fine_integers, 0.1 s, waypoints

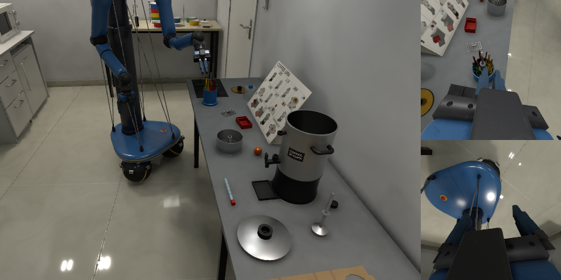R 136 -225 636, -15 3 -99, -9 -100 -2, 94. L 585 1 938, 58 -48 -66, -67 -74 -6, 14. Base. Camera 1499 -1276 1520, -46 69 -56, 82 57 3
13593,-22502,63595,-31069,1388,2422,9400,58534,80,93790,24647,-9963,11435,1380,0,0,0

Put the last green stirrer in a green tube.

13649,-22524,63585,-31067,1387,2425,9400,56553,735,91449,25087,-13255,11012,1380,-23,21,-3
